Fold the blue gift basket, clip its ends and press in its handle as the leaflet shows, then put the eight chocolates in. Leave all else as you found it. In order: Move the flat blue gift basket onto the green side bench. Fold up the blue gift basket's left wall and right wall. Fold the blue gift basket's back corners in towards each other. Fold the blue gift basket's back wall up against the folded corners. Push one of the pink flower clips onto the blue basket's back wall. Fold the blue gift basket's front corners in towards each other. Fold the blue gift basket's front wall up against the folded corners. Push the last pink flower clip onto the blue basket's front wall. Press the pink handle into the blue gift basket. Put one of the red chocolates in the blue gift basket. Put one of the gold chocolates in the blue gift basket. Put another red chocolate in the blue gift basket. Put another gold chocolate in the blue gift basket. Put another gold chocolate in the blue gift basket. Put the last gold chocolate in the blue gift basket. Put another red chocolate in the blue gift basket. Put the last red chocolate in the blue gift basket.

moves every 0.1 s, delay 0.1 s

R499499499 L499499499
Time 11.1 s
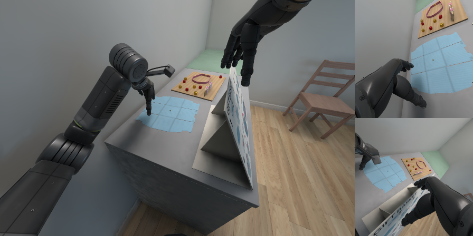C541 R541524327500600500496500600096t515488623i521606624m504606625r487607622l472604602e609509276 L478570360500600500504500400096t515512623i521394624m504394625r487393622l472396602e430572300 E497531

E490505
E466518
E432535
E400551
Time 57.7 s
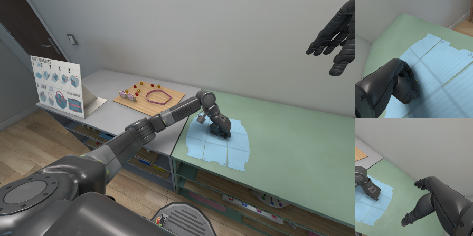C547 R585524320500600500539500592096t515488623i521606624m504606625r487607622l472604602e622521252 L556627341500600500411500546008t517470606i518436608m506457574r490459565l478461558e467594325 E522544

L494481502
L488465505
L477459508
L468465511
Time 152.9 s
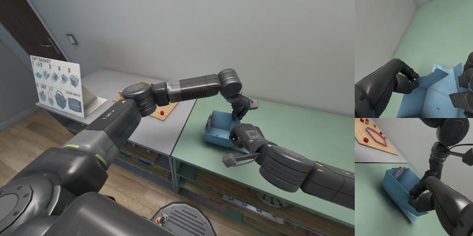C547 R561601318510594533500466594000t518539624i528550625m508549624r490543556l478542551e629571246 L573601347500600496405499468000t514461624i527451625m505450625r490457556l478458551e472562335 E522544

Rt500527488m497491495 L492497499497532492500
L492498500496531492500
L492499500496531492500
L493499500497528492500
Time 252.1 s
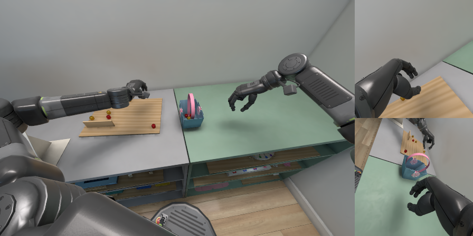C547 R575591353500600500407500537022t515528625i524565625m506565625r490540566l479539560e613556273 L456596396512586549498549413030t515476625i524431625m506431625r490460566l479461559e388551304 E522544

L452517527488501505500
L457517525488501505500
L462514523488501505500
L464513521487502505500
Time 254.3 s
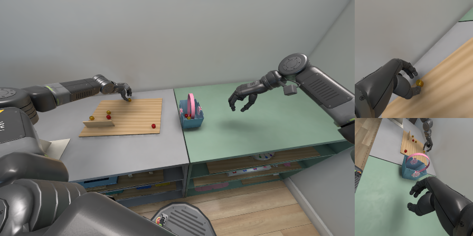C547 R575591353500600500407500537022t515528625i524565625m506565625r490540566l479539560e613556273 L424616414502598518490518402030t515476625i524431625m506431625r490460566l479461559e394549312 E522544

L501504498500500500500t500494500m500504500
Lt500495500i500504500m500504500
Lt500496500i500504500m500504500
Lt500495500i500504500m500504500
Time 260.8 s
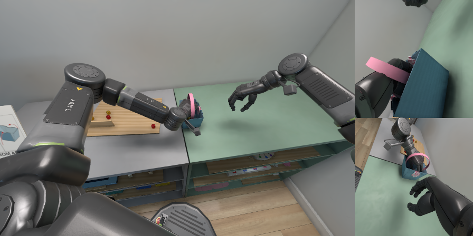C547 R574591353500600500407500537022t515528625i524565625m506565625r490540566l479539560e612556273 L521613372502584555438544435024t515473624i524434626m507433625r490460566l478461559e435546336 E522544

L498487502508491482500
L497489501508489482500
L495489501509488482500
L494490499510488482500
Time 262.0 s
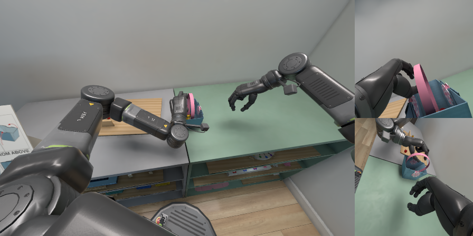C547 R574591353500600500407500537022t515528625i524565625m506565625r490540566l479539560e612556273 L514591369522552582513582444024t515473624i524434626m507433625r490460566l478461559e436563335 E522544

L449487493492494500500e455485486
L438494496489492500500e446487479
L436499498489491500500e443491473
L438501500489491500500e446492468
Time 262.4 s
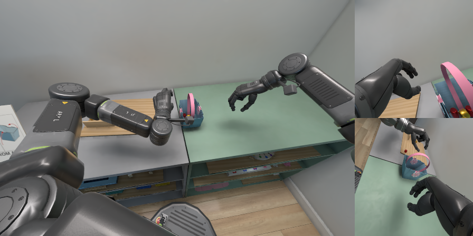C547 R574591353500600500407500537022t515528625i524565625m506565625r490540566l479539560e612556273 L494588368515562577518575437030t515475624i524431626m507431625r490460566l478461559e420557330 E522544

L439503501489492500500e447491462
L439504502489492499500e450492457
L439505503489491499500e453493454
L438506502489491500500
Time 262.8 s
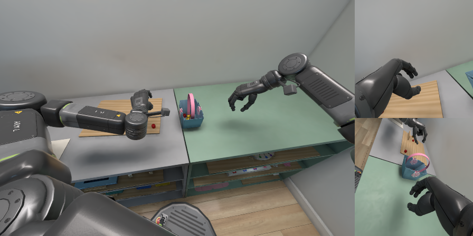C547 R574591353500600500407500537022t515528625i524565625m506565625r490540566l479539560e612556273 L469590369507573568527565429030t515475624i524431626m507430625r490460566l478461559e398554316 E522544

L438506500489491500500
L438507500489492500500
L440507501489492500500
L438509502489491500500
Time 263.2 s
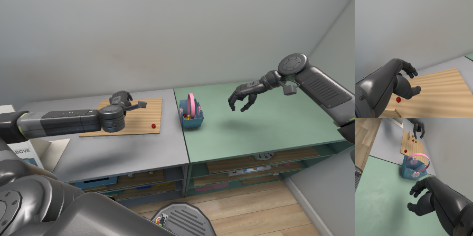C547 R575591353500600500407500537022t515528625i524565625m506565625r490540566l479539560e613556273 L443594370499583556536553423030t515475624i524431626m507430625r490460566l478461559e382553295 E522544

L439510502489491499500
L439511503489492499500
L440513503489492500500e491504471
L440514503489492500500
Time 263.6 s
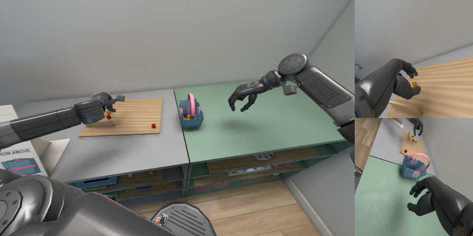C547 R575591353500600500407500537022t515528625i524565625m506565625r490540566l479539560e613556273 L418599371495591542545540420030t515475624i524431626m507430625r490460566l478461559e375553279 E522544

L441516502489491500500
L444514502488491500500
L450511503489491500500
L453509503489492500500
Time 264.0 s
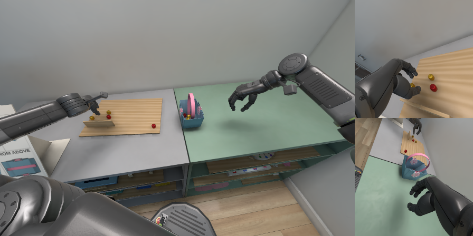C547 R575591353500600500407500537022t515528625i524565625m506565625r490540566l479539560e613556273 L395606372491596526555527421030t515475624i524431626m507430625r490460566l478461559e374554272 E522544

L457509503490492500500
L472506501493495500500
L490501500
hold
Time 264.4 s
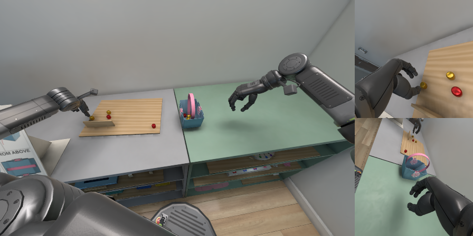C547 R575591353500600500407500537022t515528625i524565625m506565625r490540566l479539560e613556273 L380609373489599513562517423030t515475624i524431626m507430625r490460566l478461559e374553273 E522544

hold
hold
hold
L502511500
L503523500
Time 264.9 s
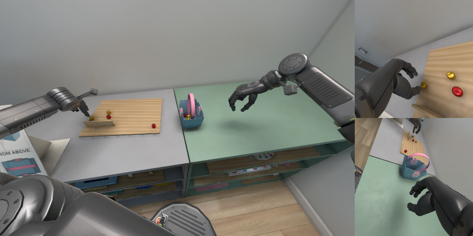C547 R575591353500600500407500537022t515528625i524565625m506565625r490540566l479539560e613556273 L380609373489598513562517423030t515475624i524431626m507430625r490460566l478461559e374553273 E522544

L503524500
L502516499t500496500i500504500m500502500e500503504
L501509499t500494500i500506500m500504500
L501504499t500494500i500506500m500504500
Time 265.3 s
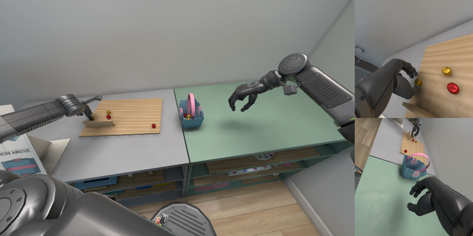C547 R575591353500600500407500537022t515528625i524565625m506565625r490540566l479539560e613556273 L381617374489598513562517423030t515475624i524431626m507430625r490460566l478461559e375553276 E522544

Lt500495500i500506500m500504500
Lt500496500i500506500m500504500
Lt500501500i500501500m500504501
Lm500505500
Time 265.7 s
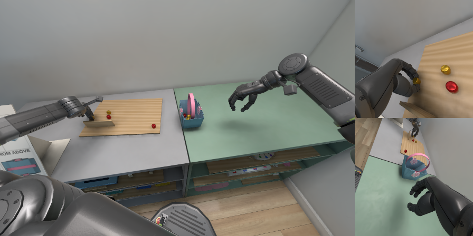C547 R575591353500600500407500537022t515528625i524565625m506565625r490540566l479539560e613556273 L381619374489598513562517423018t515470625i524438626m507436625r490460566l478461559e375553276 E522544

L500499499m500502500
Lt501492499i499506499
Lt501487497i499508498m499502498r500500497l501500498
L500496499t501491498i499506499m499501499
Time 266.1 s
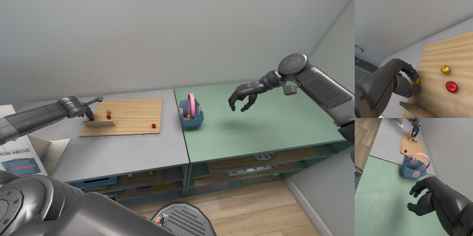C547 R575591353500600500407500537022t515528625i524565625m506565625r490540566l479539560e613556273 L381619374489598513562517423017t515471625i524438626m507438626r490460566l478461559e375553276 E522544

L500491499t501491498m500502499r500500497l501500497
L509482498503501500500t501491498i499507498m500503499r500500497
L524473497507504500500r500500497l500500498
L539468496510507501500r500500497l500500498
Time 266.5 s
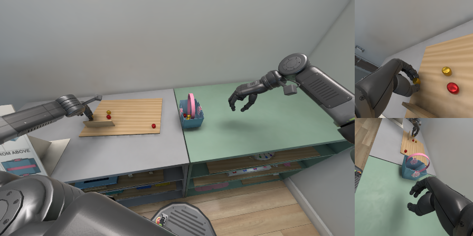C547 R575591353500600500407500537022t515528625i524565625m506565625r490540566l479539560e613556273 L382616373489598514561518423015t514469625i524439626m506438625r490460562l479461556e375553275 E522544

L550469495511509501500t502490497r500500497l500499498
L556474495511509501500t502489497l501499498
L560478495511509500500t502488496i498508497m500503498r500499498l500499498e501504508
L561481496511508500500t502488496m500504498r500499498l500499498
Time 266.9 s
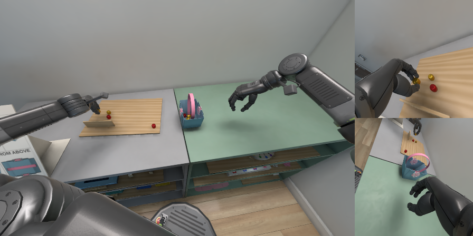C547 R575591353500600500407500537022t515528625i524565625m506565625r490540566l479539560e613556273 L400604372490595530553530421014t514468624i525439626m506438625r490460559l479460554e374553273 E522544

L561482496512508500500
L562485495511509500500t502488497r499499499l500499498
L562486495511509501500
L562488496511508501500
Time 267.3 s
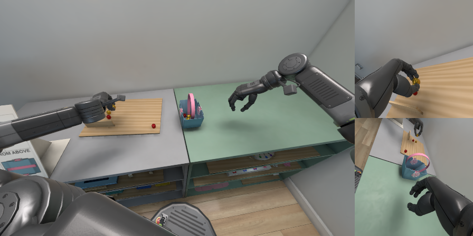C547 R575591353500600500407500537022t515528625i524565625m506565625r490540566l479539560e613556273 L425597371495589546543543421014t514468624i524440626m506438625r490459557l478459552e376554280 E522544

L563489496511508500500r500498499
L562490496511509500500
L562490497511509500500e531500550
L563490497512509501500e536500552
